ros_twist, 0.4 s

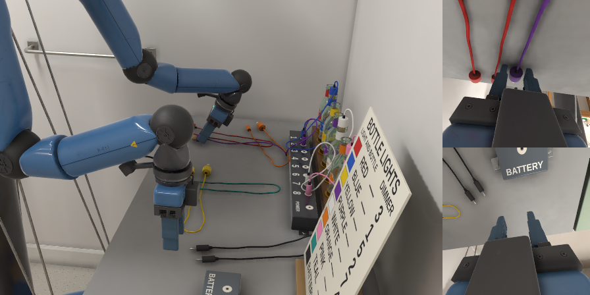R 420 -250 127, 0 0 -100, 0 -100 0, 41. L 373 449 21, -50 1 -87, -2 -100 0, 33. Base. Camera 582 -996 675, -9 90 -43, 99 12 3

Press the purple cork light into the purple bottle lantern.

right_twist: {linear: {x: 0.000, y: 0.000, z: 0.000}, angular: {x: 0.00, y: 0.00, z: 0.00}}
right_gripper: {position: 0.041}
left_twist: {linear: {x: -0.002, y: 0.000, z: -0.010}, angular: {x: 0.00, y: 0.00, z: 0.01}}
left_gripper: {position: 0.000}
cmd_vel: {linear: {x: 0.000, y: 0.000}, angular: {z: 0.000}}
